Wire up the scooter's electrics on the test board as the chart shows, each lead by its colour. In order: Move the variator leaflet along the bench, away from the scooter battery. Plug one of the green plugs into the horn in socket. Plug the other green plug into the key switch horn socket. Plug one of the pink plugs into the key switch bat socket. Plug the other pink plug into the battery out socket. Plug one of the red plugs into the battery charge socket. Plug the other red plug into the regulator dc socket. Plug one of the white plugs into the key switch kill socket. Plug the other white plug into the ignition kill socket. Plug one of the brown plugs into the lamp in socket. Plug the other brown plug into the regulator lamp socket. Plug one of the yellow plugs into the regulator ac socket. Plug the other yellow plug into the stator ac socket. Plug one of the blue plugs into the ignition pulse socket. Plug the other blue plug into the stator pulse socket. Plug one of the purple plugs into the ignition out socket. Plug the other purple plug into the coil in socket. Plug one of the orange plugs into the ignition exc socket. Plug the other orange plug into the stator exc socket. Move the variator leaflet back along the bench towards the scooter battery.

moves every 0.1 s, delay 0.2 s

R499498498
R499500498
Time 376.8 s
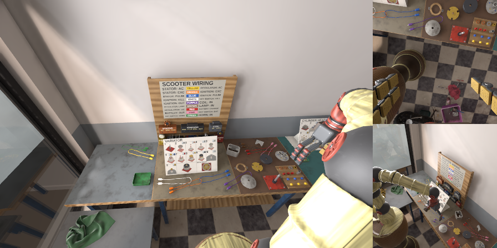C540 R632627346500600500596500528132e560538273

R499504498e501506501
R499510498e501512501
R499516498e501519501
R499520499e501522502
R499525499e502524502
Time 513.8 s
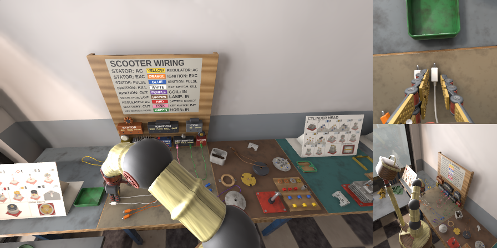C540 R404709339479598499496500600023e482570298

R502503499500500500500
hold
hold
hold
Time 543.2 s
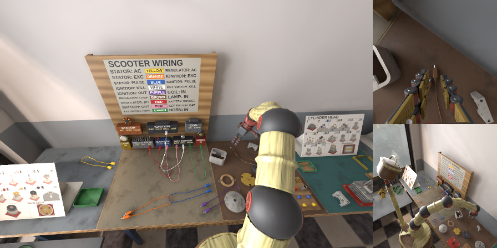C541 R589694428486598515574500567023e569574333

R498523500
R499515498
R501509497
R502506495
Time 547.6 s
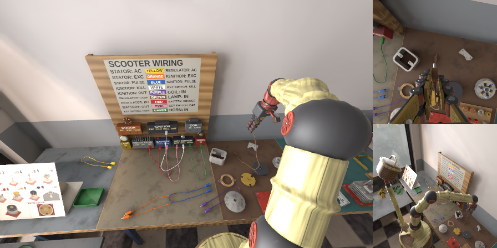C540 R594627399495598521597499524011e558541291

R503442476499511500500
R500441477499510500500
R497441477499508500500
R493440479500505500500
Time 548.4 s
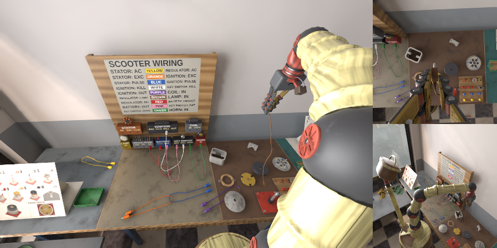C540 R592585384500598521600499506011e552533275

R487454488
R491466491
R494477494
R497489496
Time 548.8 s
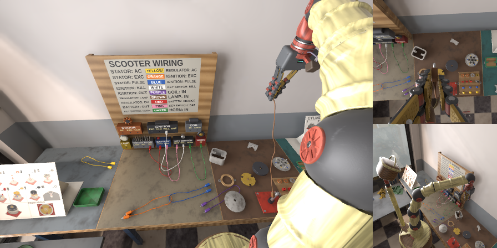C540 R587566379500598521600499506011e551532273

hold
R499499498
hold
hold
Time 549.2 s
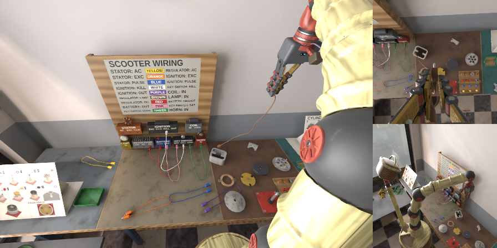C540 R586564379499598520600499507011e551532274

hold
hold
hold
hold
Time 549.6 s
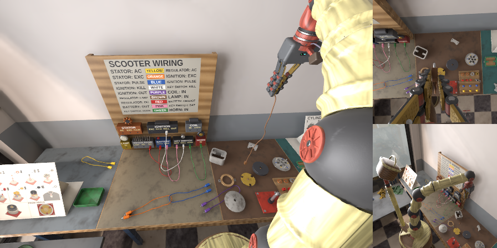C540 R586564379499598521600499507011e551532274

B501506500
B503517500
B506532500
B509545500
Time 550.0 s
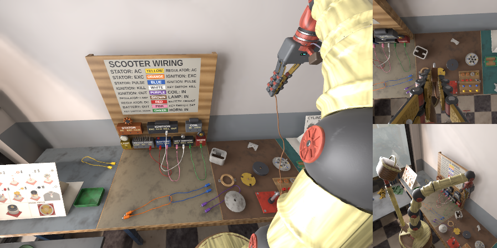C540 R586565379499598520600500507011e549532273

B511555501
B513562501
B513566501
B513566500
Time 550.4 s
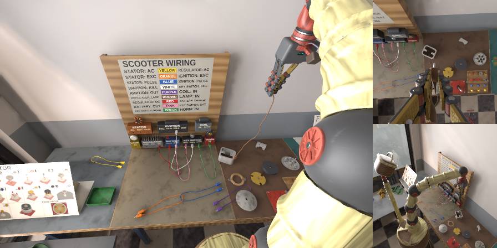C540 R585564379499598521600499507011e550532273

B512563501
B511556501
B509546501
B506533500
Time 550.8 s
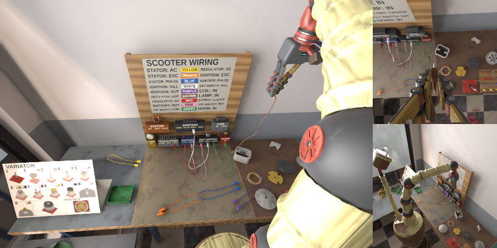C540 R587564379499598521600499506011e552532274

R504499499500500501500 B504518500
hold
R505499500
hold
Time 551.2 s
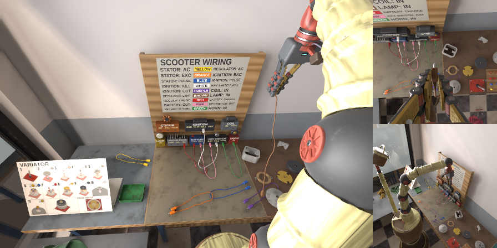C540 R587564379499598521600499506011e553532274

hold
hold
hold
hold
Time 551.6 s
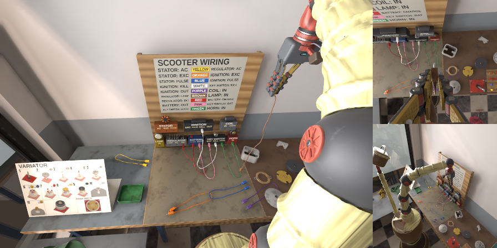C540 R586564379499598520600500506011e551532274

hold
hold
R493498497
R485498495
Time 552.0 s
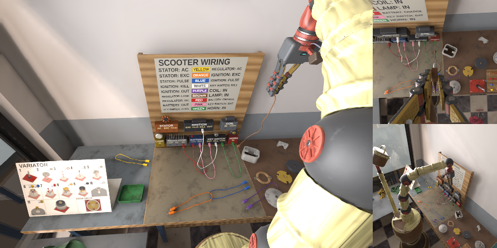C540 R586564379499598520600500506011e551532274

R473498491
R463498488
R452498486
R445499485
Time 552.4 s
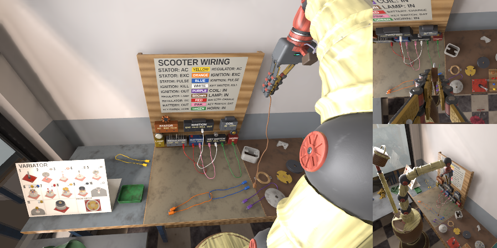C540 R577565376499598521600499506011e548531268

R442500484
R442501484
R443505484
R445510485
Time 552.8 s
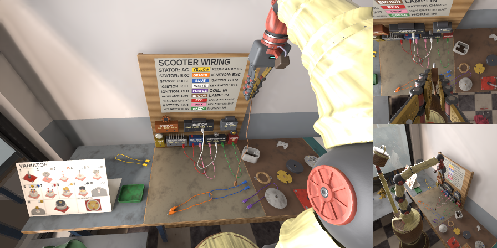C540 R555565371500598521600499506011e544531259

R448517485
R450522486
R456530488
R462536489500500501500
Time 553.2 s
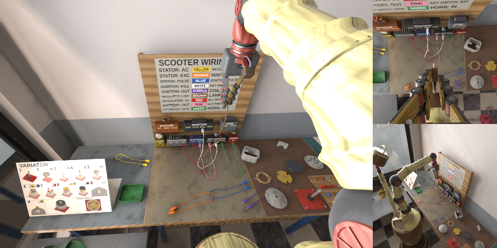C540 R534572366500598521600499506011e544531251

R469544492
R474548494
R477551499
R476551503
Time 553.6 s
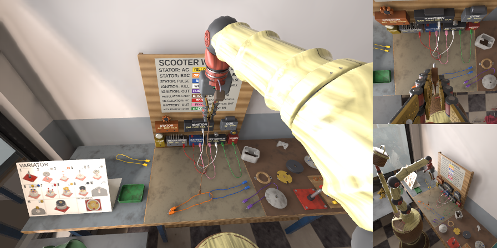C540 R520588362500598521600499506011e546532248

R473549509
R471547513501500501500
R470546515
R470546516
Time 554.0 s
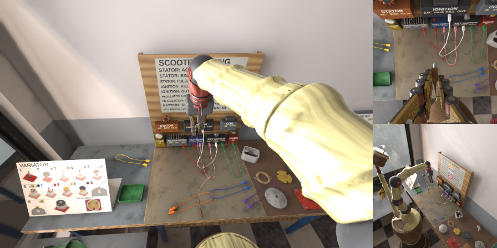C540 R509608366500598521600499506011e545533254

R470546517
R470546517
R469546517
R469546517
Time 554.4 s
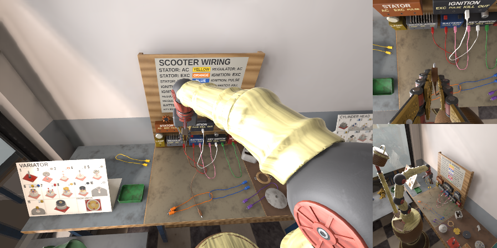C540 R497627372500598521600499506011e539534266

R469545517
R470545517
R470546517
R470546518
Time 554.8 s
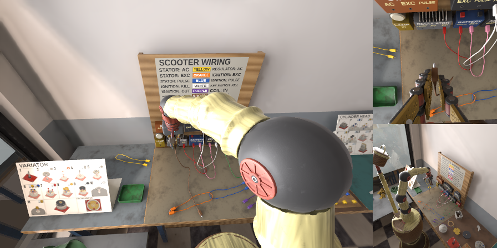C540 R484646379500598521600499506011e531538279

R470546518
R469545518
R470545517
R470545517
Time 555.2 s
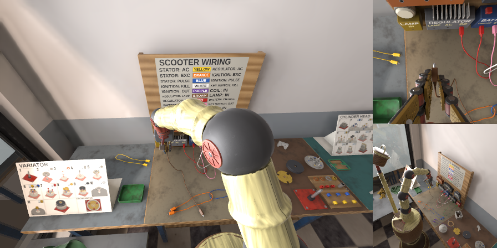C540 R471665385500598521600499506011e520546293

R473543519
R477538521
R483530523
R490524524
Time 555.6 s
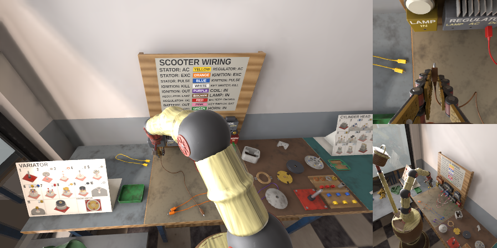C540 R460682393500598521600499506011e510556306

R496516524
R500511521501500500500
R501505515
R501503509
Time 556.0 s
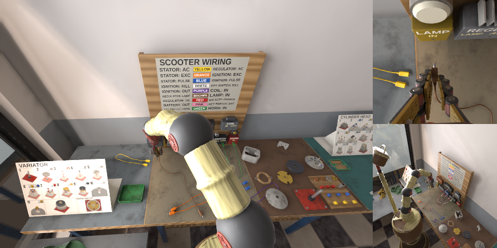C541 R456691402500598521600499506011e505564314

R500500505
R501499501
hold
hold
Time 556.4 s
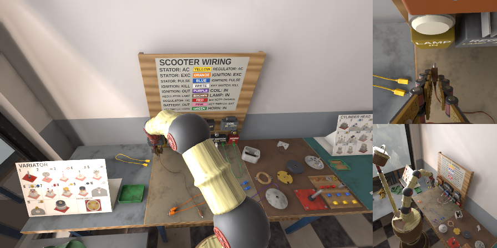C541 R456691404500598522600499506011e505565316

hold
hold
R503499500
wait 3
R501498503
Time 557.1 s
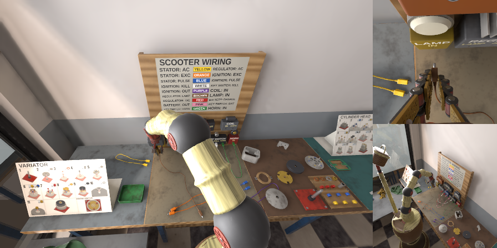C541 R456692404499598522600499506011e505565316

R500497508
R500497512
R500497514
R500498512
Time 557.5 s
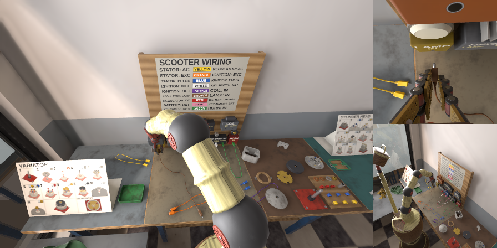C541 R456691408500598522600499506011e504567318

R500498511501500501500
R500497510
R501498511502500500500
R501498513502500500500
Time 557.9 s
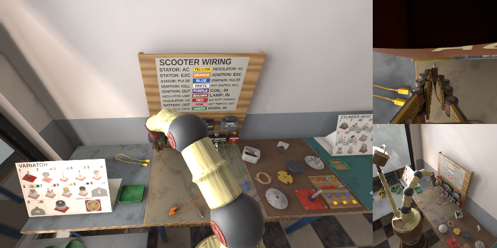C541 R456691412499598522600500506011e504569320

R501498516503500500500
R500499519
R500499519504500501500
R500499519
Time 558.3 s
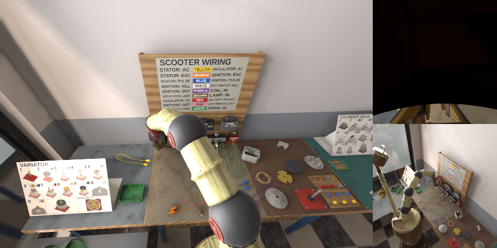C540 R455691416500598522600499507011e503571325

R500499517505501501500
R500498508503501501500
R501498499502501501500
R501498497
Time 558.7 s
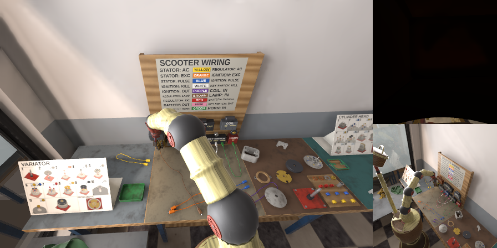C540 R455691417499598521600499507011e503572326

R502498498501501500500
hold
hold
R502498499501500500512
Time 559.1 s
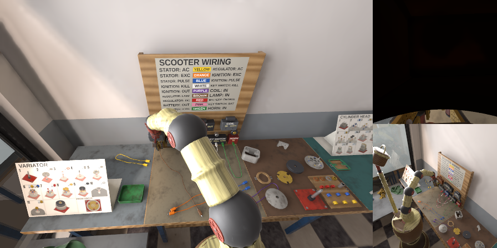C540 R455691414499598522600499506011e504570322

hold
hold
hold
hold
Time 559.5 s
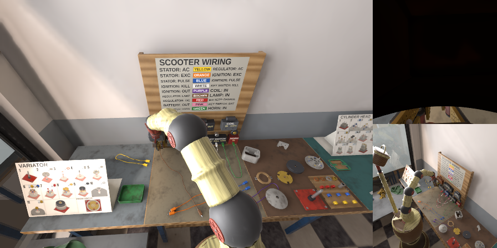C541 R455691414499597522600499507011e504570322

hold
hold
hold
R501497499
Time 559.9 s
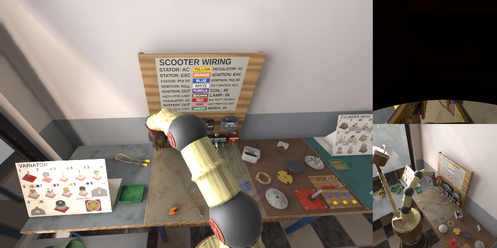C541 R455691414499597522600499506023e504570321

R502495497
R502491494
R502485487
R502480479500501500500
R504477471500503500500
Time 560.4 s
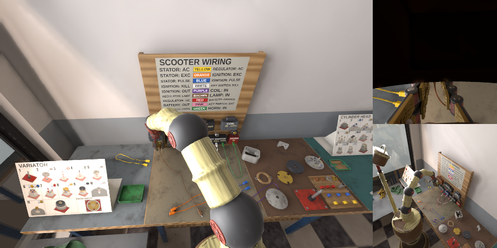C541 R456688411499597523600499506023e505567319

R507478467499506500500
R511483468499510500500
R514490470499514500500
R516497473499518500500
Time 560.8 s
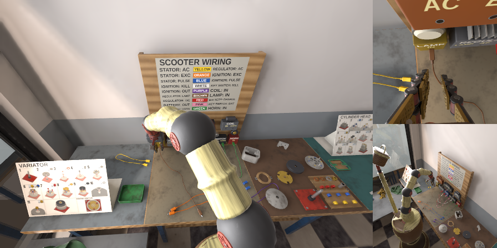C540 R458680399501597523600500496023e508559310

R518499476499520500500
R518500478499521500500
R519500478500521499500
R519501478500521499500
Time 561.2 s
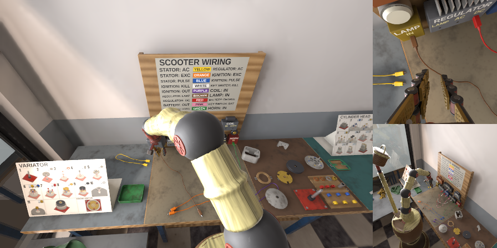C540 R464681391506598521596500473023e510555304

R518500478500521500500
R518500478499521500500
R518500477499521500500
R518500478500521500500
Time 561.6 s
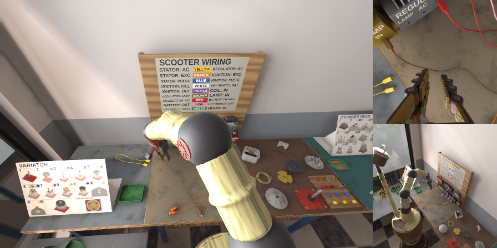C540 R472682381513598518582499443023e513553300

R517500478500521500500
R518500478500521500500
R518500477499521500500
R518500477499521500500
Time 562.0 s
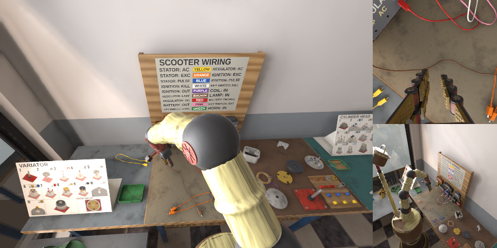C540 R478682374517598514565500424023e515551296

R518500478499520500500
R518500478500520500500
R518500478500521500500
R518500477500521500500
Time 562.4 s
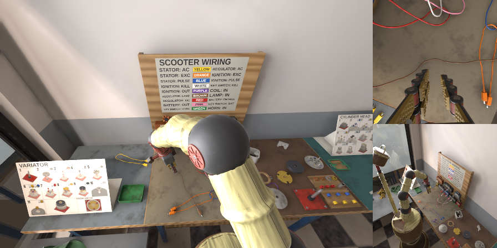C540 R484683365519598509541500409023e518549293

R518500477499521500500
R518500478499521500500
R518501478499521500500
R518501478500521500500
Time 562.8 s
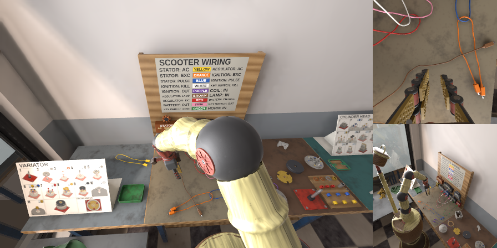C540 R492684356521598501509499400023e521547289

R518500477500521500500
R517500477500521500500
R517500478500521500500
R518500478500521500500
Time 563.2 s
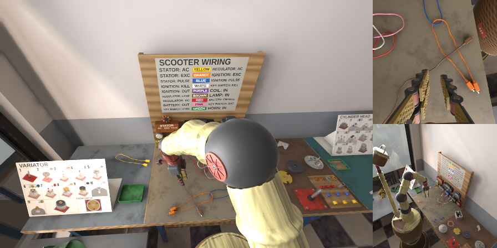C540 R498684348520598496484500401023e525546286

R518500478499521500500
R518500477499521500500
R517501478500521500500
R517500478500520499500
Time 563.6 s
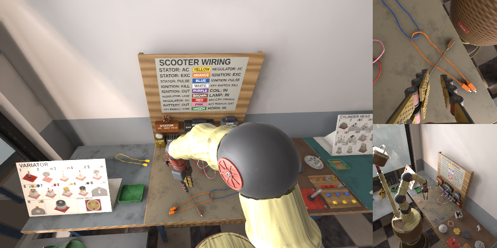C540 R504685339518598490456499410023e529544282

R518500478500521499500
R517500478500521500500
R517500478500520500500
R516500480500518500500
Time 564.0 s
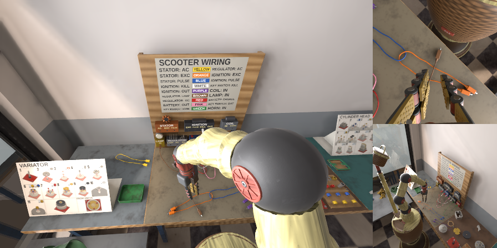C540 R511686331515598486432500427023e534543276

R514500483500516500500
R510500487499512500500
R507499491499507500500
R504499496500503500500
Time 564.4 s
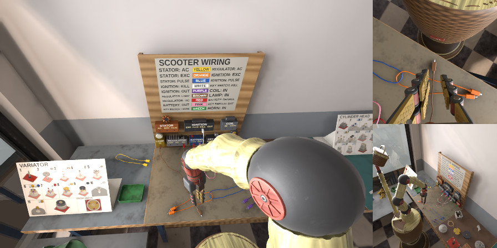C540 R516686325511598483417499444023e537542272

hold
hold
hold
R501506500
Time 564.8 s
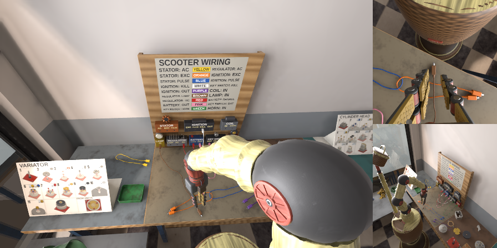C540 R517687324510598483416499446023e537542271

R502515500500501500500
R502527500
R502535501
R502537500
R502533500
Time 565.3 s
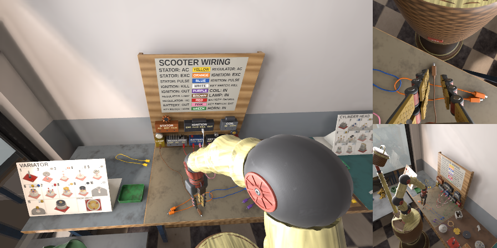C540 R517696324511598482415499447023e534545279

R502525499
R502519498
R501512499
R501507499
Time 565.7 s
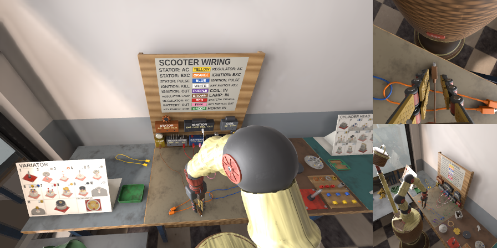C540 R517708324511598482415499447023e531550288

R501503500
R501503500500500500477
hold
hold
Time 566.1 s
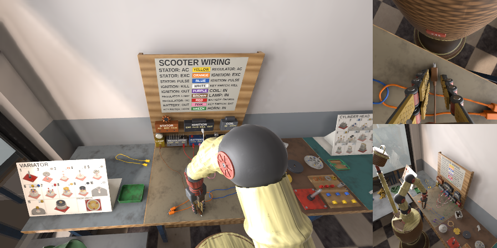C540 R517709324511598483415500447023e530551289

hold
R500503500499500501500
hold
R499502498
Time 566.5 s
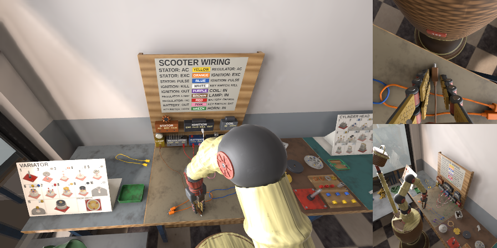C540 R517709325511598483415501447017e529551289

hold
hold
hold
hold
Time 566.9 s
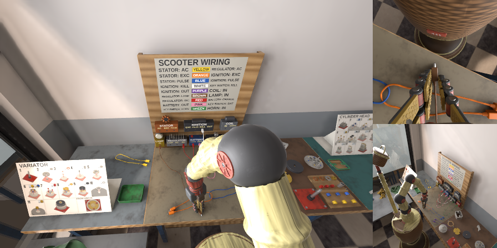C540 R517710324511598483415501447012e529551289

hold
hold
hold
R499498498
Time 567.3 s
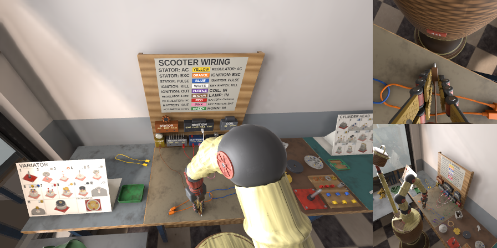C540 R517710324511598483415500447011e529551289

R499493498
R500482499
R501470499
R501460500500499500500
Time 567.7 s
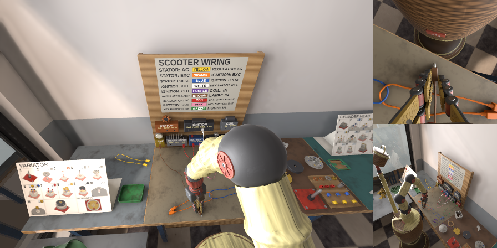C540 R517708324511598482415500447011e531550287

R500457502500497500500
R497462507499493500500
R495472511499489500500
R493484515499485500500
